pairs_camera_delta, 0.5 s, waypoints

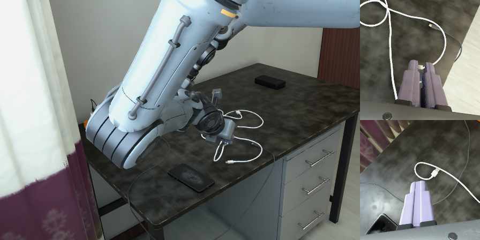R -58 -60 1114, -59 71 39, 5 -45 89, 0. L 143 54 1035, 42 34 84, 85 19 -49, 10. Base. Camera 1380, -7 -89 -45

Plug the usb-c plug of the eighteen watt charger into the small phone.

R: position x=+0 y=+0 z=+0 grip=+1 | L: position x=-143 y=+40 z=-71 rotation rx=-2.2 ry=-27.5 rz=-14.0 grip=-10 | base forward=+0 left=+0 turn_left=+0.0
